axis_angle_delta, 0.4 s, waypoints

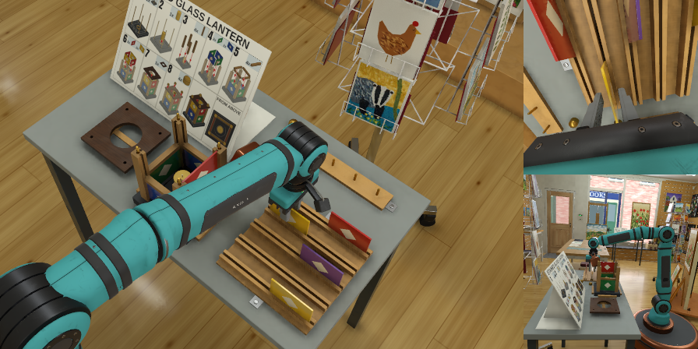R 660 -72 66, 0 0 -100, -100 2 0, 28. Camera 78 -397 1172, 46 32 -83, 62 -78 4

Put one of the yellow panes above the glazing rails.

position: 0.0 0.0 0.0; gripper: 0.0
